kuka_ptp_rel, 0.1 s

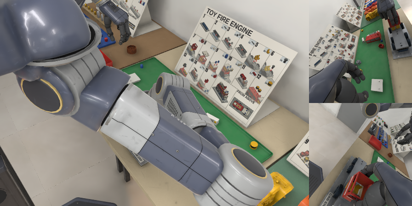R joints 56 65 -116 111 78 -44 -34, 316 -60 113, -1 0 -100, 2 100 0, 53, tips 15 14 124, 24 82 126, 7 82 125, -10 42 56, -22 41 51. L joints 37 29 -8 94 46 -115 -68, 439 292 193, 0 0 -100, -47 88 0, 25, tips 15 -27 124, 24 -67 125, 6 -67 125, -10 -40 66, -22 -39 59. Torso joints 693. Base. Camera -5 -564 748, 43 59 -68, 81 -58 1

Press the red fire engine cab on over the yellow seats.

R: PTP_REL {A1 -0.01, A2 -0.54, A3 -0.49, A4 -0.60, A5 -0.32, A6 0.37, A7 -0.40}
R: GRIP(37.7)
R: SET_thumb({thumb_x 1.0, thumb_y -0.4, thumb_z -0.1})
L: GRIP(24.0)
